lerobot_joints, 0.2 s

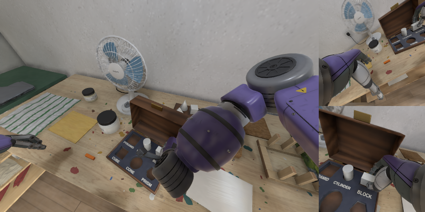R joints 111 14 -129 132 -146 92 -9, 364 -17 207, 18 28 -94, 85 -53 0, 19, tips 15 29 124, 23 63 126, 6 63 125, -10 43 55. L joints 25 141 -59 137 66 13 33, 272 389 325, 0 0 -100, -96 29 0, 96, tips 15 12 123, 21 -106 124, 4 -106 125, -13 -107 122. Torso joints 483. Base. Head 0 43. Camera 142 0 671, 73 0 -68, 0 -100 0
{"right_j1.pos": 110.5, "right_j2.pos": 14.0, "right_j3.pos": -128.7, "right_j4.pos": 132.5, "right_j5.pos": -145.8, "right_j6.pos": 92.3, "right_j7.pos": -9.4, "right_grip.pos": 20, "right_thumb_x.pos": 15.2, "right_thumb_y.pos": 29.4, "right_thumb_z.pos": 124.3, "right_index_x.pos": 23.0, "right_index_y.pos": 63.4, "right_index_z.pos": 125.5, "right_middle_x.pos": 6.1, "right_middle_y.pos": 63.4, "right_middle_z.pos": 125.3, "right_ring_x.pos": -10.1, "right_ring_y.pos": 42.9, "right_ring_z.pos": 55.3, "left_j1.pos": 25.2, "left_j2.pos": 140.9, "left_j3.pos": -59.0, "left_j4.pos": 136.8, "left_j5.pos": 65.9, "left_j6.pos": 13.4, "left_j7.pos": 33.1, "left_grip.pos": 100, "left_thumb_x.pos": 15.1, "left_thumb_y.pos": 12.0, "left_thumb_z.pos": 123.1, "left_index_x.pos": 21.1, "left_index_y.pos": -105.7, "left_index_z.pos": 124.2, "left_middle_x.pos": 4.0, "left_middle_y.pos": -106.2, "left_middle_z.pos": 125.3, "left_ring_x.pos": -12.5, "left_ring_y.pos": -106.9, "left_ring_z.pos": 121.6, "t1.pos": 483.2, "forward.pos": 0.0, "left.pos": 0.0, "turn_left.pos": 0.0, "pan.pos": 0.1, "tilt.pos": 43.1}

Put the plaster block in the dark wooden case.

{"right_j1.pos": 110.0, "right_j2.pos": 13.8, "right_j3.pos": -129.1, "right_j4.pos": 132.0, "right_j5.pos": -146.3, "right_j6.pos": 92.2, "right_j7.pos": -9.2, "right_grip.pos": 4, "right_thumb_x.pos": 16.2, "right_thumb_y.pos": 46.1, "right_thumb_z.pos": 119.0, "right_index_x.pos": 22.0, "right_index_y.pos": 54.9, "right_index_z.pos": 123.1, "right_middle_x.pos": 5.4, "right_middle_y.pos": 55.2, "right_middle_z.pos": 122.2, "right_ring_x.pos": -10.1, "right_ring_y.pos": 43.0, "right_ring_z.pos": 55.3, "left_j1.pos": 25.2, "left_j2.pos": 140.9, "left_j3.pos": -59.0, "left_j4.pos": 136.8, "left_j5.pos": 65.9, "left_j6.pos": 13.4, "left_j7.pos": 33.1, "left_grip.pos": 100, "left_thumb_x.pos": 15.1, "left_thumb_y.pos": 12.0, "left_thumb_z.pos": 123.1, "left_index_x.pos": 21.1, "left_index_y.pos": -105.7, "left_index_z.pos": 124.2, "left_middle_x.pos": 4.0, "left_middle_y.pos": -106.2, "left_middle_z.pos": 125.3, "left_ring_x.pos": -12.5, "left_ring_y.pos": -106.9, "left_ring_z.pos": 121.6, "t1.pos": 483.2, "forward.pos": 0.1, "left.pos": -0.2, "turn_left.pos": 0.0, "pan.pos": 0.1, "tilt.pos": 43.1}
